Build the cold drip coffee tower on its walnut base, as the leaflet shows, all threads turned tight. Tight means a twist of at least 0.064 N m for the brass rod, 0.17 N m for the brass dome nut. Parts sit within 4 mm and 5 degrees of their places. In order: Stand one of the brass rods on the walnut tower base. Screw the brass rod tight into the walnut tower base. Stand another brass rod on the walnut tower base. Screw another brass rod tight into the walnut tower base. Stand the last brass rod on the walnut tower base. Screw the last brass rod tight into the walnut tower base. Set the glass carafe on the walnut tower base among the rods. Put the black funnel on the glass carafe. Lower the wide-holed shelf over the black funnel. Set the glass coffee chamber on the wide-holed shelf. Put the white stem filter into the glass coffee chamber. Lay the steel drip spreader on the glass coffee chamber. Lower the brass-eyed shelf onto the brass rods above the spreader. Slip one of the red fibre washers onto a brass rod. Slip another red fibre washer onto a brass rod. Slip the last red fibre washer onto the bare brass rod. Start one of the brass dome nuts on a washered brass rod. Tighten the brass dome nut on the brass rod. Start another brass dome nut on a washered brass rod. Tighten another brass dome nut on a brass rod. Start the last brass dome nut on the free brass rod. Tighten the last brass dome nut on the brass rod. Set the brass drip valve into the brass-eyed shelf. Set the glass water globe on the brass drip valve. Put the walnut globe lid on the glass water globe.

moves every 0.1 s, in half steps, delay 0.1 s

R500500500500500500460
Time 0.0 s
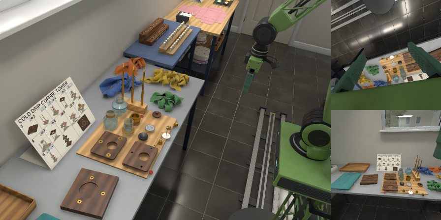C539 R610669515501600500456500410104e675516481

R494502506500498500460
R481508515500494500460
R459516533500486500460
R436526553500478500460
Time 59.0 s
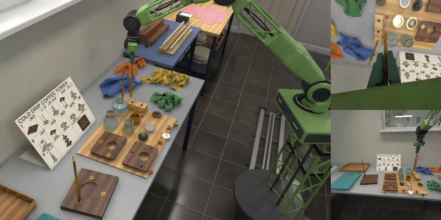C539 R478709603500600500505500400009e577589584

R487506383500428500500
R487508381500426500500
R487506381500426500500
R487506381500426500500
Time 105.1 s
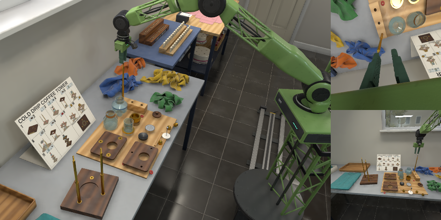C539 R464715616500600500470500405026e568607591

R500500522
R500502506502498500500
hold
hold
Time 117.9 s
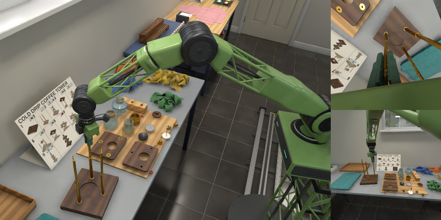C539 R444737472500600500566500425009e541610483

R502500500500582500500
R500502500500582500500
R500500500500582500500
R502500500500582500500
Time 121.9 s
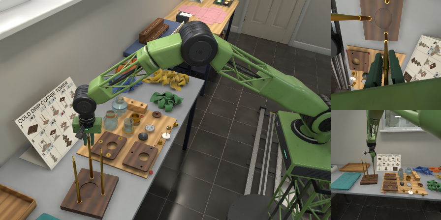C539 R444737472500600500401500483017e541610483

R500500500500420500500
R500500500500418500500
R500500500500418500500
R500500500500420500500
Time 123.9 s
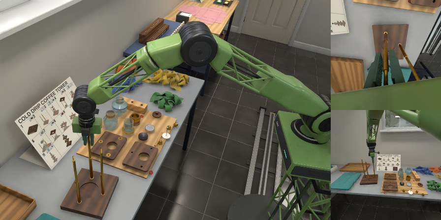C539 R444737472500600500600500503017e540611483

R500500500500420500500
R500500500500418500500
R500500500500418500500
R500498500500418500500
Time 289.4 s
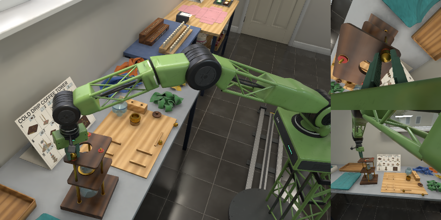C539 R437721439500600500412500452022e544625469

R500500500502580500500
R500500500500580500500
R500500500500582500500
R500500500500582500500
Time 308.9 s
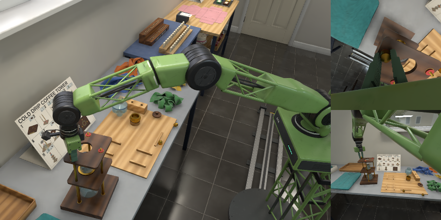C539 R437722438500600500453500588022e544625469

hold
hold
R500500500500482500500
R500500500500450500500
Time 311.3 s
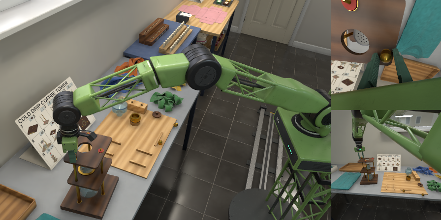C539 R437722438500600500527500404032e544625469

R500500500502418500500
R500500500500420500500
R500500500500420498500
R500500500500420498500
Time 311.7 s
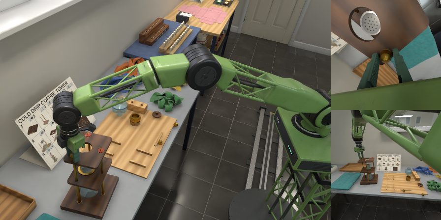C539 R437721438500600500577501437032e544625468

R500500500500420500500
R502498502500420500500
R500500500500418500500
R500502500500418500500
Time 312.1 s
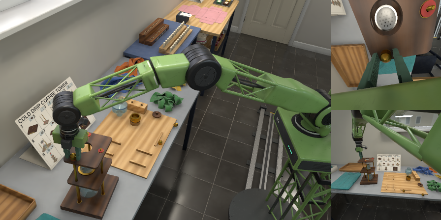C539 R437721439500600501600500492032e544625468

R500500500500420500500
R500498500500420500500
R500500500500420500500
R500500500500420500500
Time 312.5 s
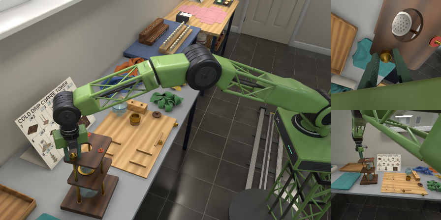C539 R437721439500600501586500551032e544625468

R500500500500418500500
R500502500500418498500
R500500500500438498500
R500500500500470500500
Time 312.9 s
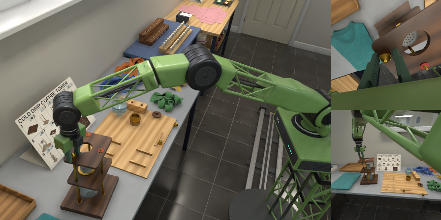C539 R437722439500600501541499591032e544625468

R500500500
hold
R500500500500502500468
hold
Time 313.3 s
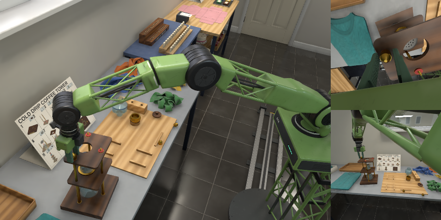C539 R437722439500600501528499596032e544625468

hold
hold
hold
hold
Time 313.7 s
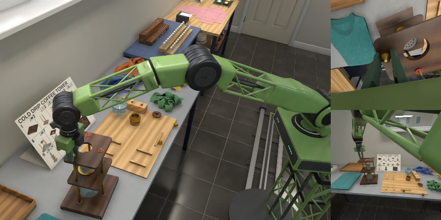C539 R437722438500600501529499596023e544625468

R500500500500518500500
R500500500500550500500
R500500500500570500500
R500500500500578500500
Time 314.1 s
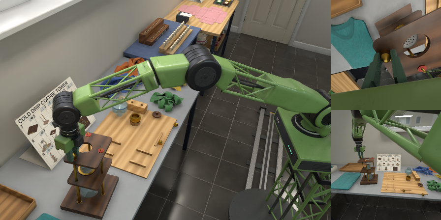C539 R437722438500600501539499592022e544625468

R500500502500580500500
R500500502500578500500
R500500500500578500500
R500500500500580500500
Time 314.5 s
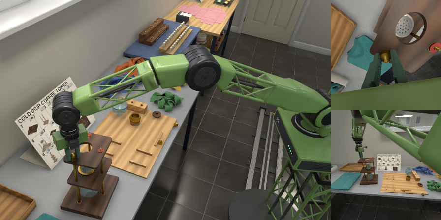C539 R437722438500600500587499549022e544625468

R500500500500580500500
R500500502500578500500
R500500502500578500500
R500500502502580500500
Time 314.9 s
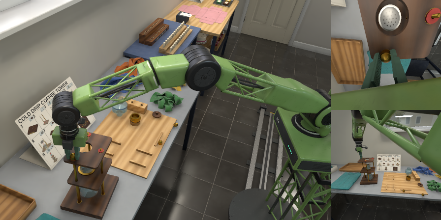C539 R437722438501600500600499492022e544625468

R500500502502580500500
R502500500502578500500
R502500502502578500500
R502500502502580500500
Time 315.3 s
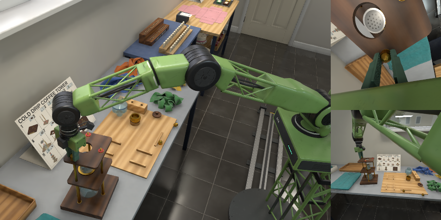C539 R437722438500600500578500437022e544625468

R502500502502580500500
R502500502502578500500
R502500502502578500500
R502500500502580500500
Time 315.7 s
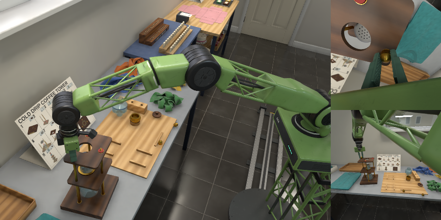C539 R437722438500600500529500404022e544625469

R502500500502580500500
R502500500500580500500
R502500502500580500500
R502500502500580500500
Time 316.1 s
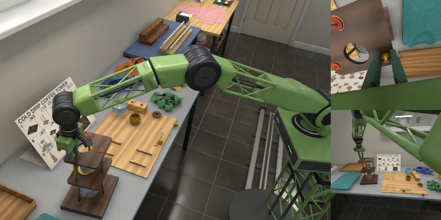C539 R437722439500600500470500404022e544625469

R502500500500580500500
R502500500502580500500
R500500500502582500500
R500500500500582500500
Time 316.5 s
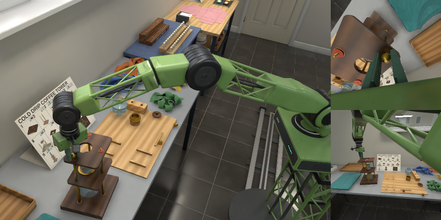C539 R437722438500600500427500431022e544625468

R500500500500564500500
R500500500500532500500
R502500500500510500500
hold
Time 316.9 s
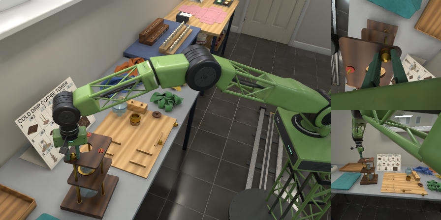C539 R437722439500600501403500475023e544625468

hold
R500500500500500500500
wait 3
R500500500500500500512
hold
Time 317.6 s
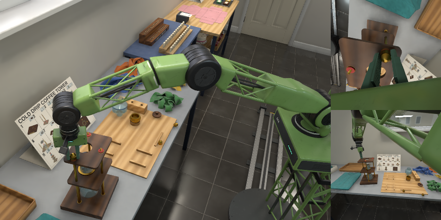C539 R437722439500600501403500475023e544625468

hold
hold
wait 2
R502482500500502500500
R502462502
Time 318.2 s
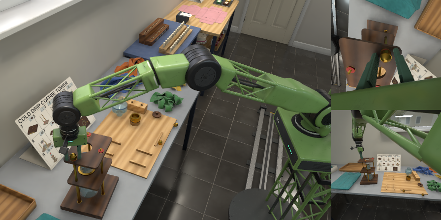C539 R437722439500600501403500475035e544625468

R509440509500498500500
R519434519500494500500
R537450543500488500500
R557480568500482500506
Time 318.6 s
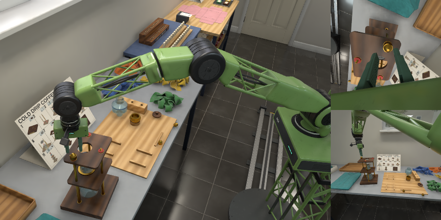C539 R439711441500600501403500474035e547617470

R572508586500478500500
R579522590500476498500
R583530592500474498500
R583534596500474500500
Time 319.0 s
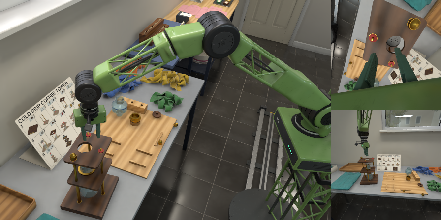C539 R454710458500600500409500459041e555597480

R583532596500474500500
R583530596500474498500
R583534596500474498500
R585534597500472498500
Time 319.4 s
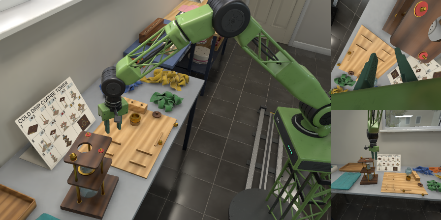C539 R472718479499600500419500442041e563583492

R585532597502472500500
R583532596502474500500
R583532596500474498500
R583532596500474498500
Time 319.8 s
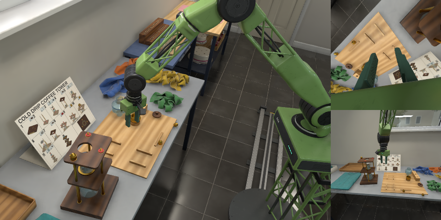C539 R488724497499600500431500428041e568575504

R583532596500474498500
R583532594500474498500
R583536596500474500500
R581542594502474500500
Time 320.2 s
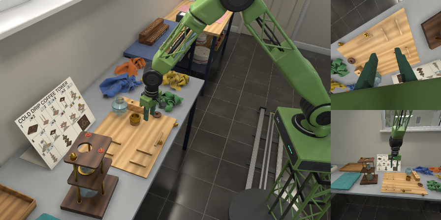C539 R508732521500600500448500414041e571572518

R572560584502478500500
R557586566500482498500
R535604543500488498500
R516608521
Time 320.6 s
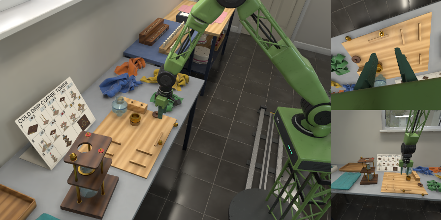C539 R524746539500600500464500407041e569576532

R506608504
R502606502
R500604500
R500598500
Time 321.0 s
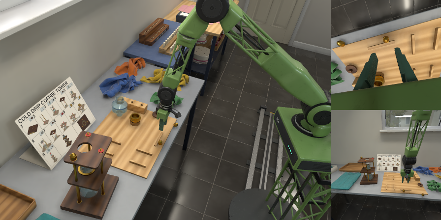C539 R526766541500600500466500406041e556594537

R500576500
R500548500
R498520500
R500508500
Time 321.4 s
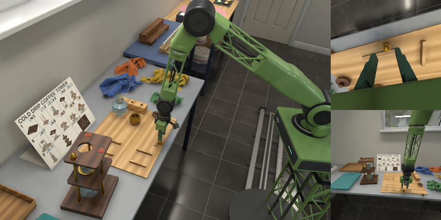C539 R526785542500600500466500406041e548609538

R500500500
hold
hold
hold
R500510500500498500500
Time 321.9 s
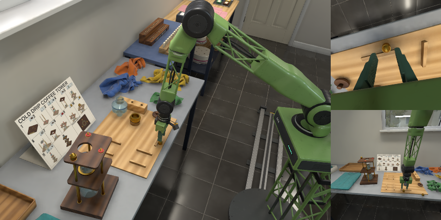C539 R526787541500600500466500406041e547609538

R500522498
R500534498
R500540500
R502538500
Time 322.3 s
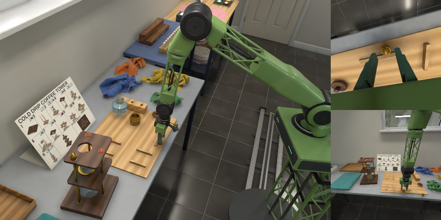C539 R526791541500600500467500406041e545613538

R502528500
R500516500
R500510500
R500506500
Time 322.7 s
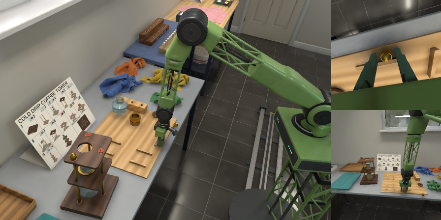C539 R526797541500600500467500406041e542619539

hold
R498500500500498500460
hold
R500500500500500500500
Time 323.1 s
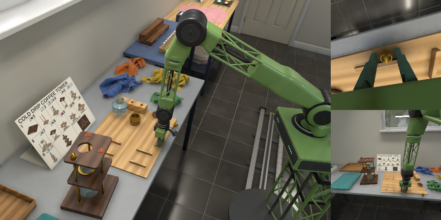C539 R526798541500600500467500406040e542620539

hold
hold
hold
hold
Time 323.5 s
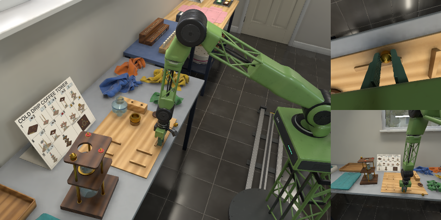C539 R526798541500600500467500406024e542620539

hold
R498486496500496500500
R497472490500490500500
R490454467500472500500
R482446445500450500500
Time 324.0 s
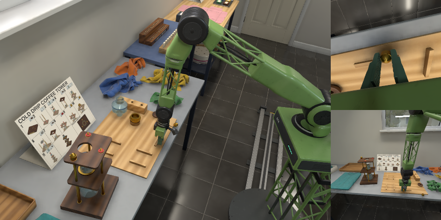C539 R526794540500600500473500404024e543617538

R477438428500436500500
R476436424500430500500
R474436422500428498500
R472438420500428498500
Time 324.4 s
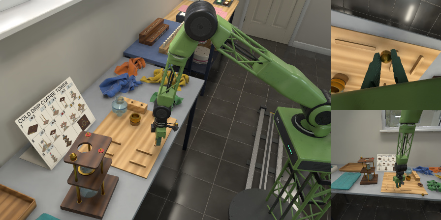C539 R521781524500600500521500402024e547606524

R472438420500430500500
R472438422500430500500
R472438424500428500500
R469438426498428500500
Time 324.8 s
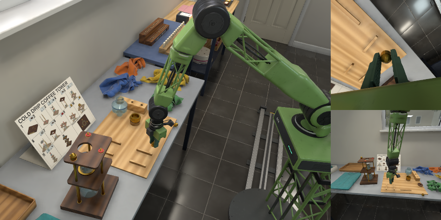C539 R515767507500600501569500427024e553596509

R465438427498428500500
R461436429500428500500
R457438433500428500500
R455438434500428500500
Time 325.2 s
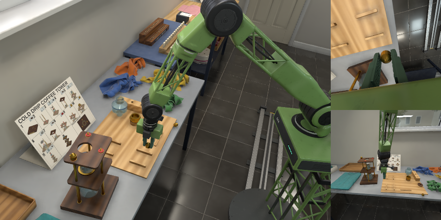C539 R507753491500600501596500474024e559588498

R450438438500428500500
R446438440500428500500
R442438444498428500500
R440438447498428500500
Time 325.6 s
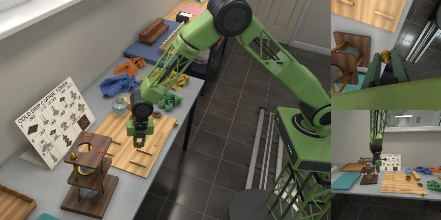C539 R496740478500600501596499528024e563583490

R436438449500428502500
R434438449500428502500
R434438449500428500500
R433438453500428500500
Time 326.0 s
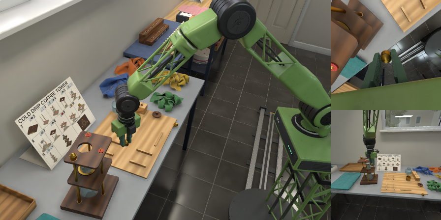C539 R482726466500600501568499574024e564583484

R433440451498428500500
R435442451498430500500
R437450453500434502500
R445460460500442502500
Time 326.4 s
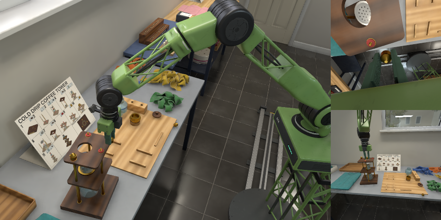C539 R467713456501600500520500598024e563587479

R464482473500462500500
R483504489500482500500
R494508496
hold
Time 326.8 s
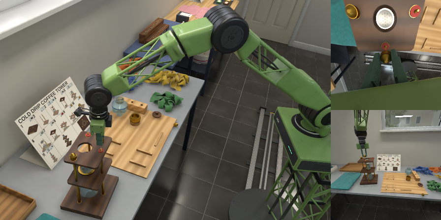C539 R461710451500600501496499600024e560592476

R500500500
hold
hold
R500498500500498500500
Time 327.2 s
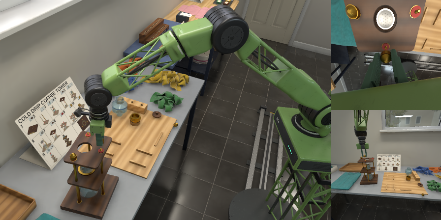C539 R461710451500600500496500600024e559592476

R500506500
R500518500
R500530500
R500538500500502500500
